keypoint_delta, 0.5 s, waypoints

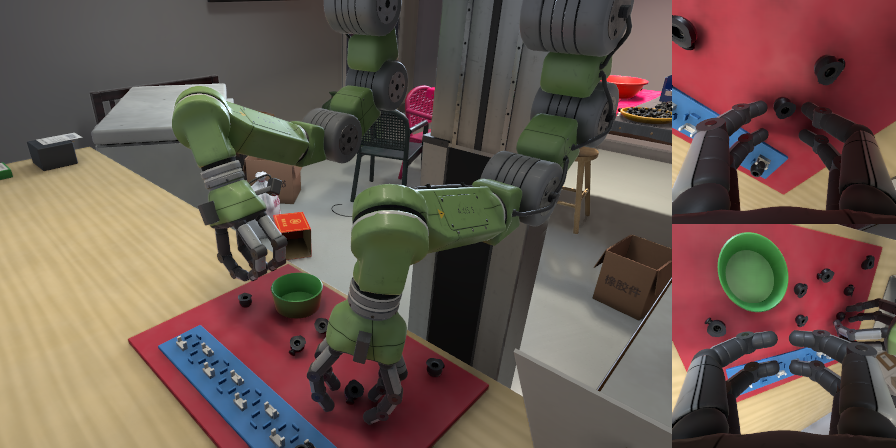R -116 400 611, 32 90 -30, 64 -44 -63, 11, tips 18 -13 130, 18 13 131, -18 13 131, -18 -13 131. L 21 477 445, -14 99 0, 97 14 -22, 37, tips 18 27 146, 18 -27 146, -18 -27 146, -18 27 147. Base. Camera 508, 0 45 89, 100 0 0

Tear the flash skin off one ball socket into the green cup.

R500500500497502503503498497t500499500i500500500m500500500r500500500 L499503500500499500500499500t500500500i500500500m500500500r500500500 B500500500
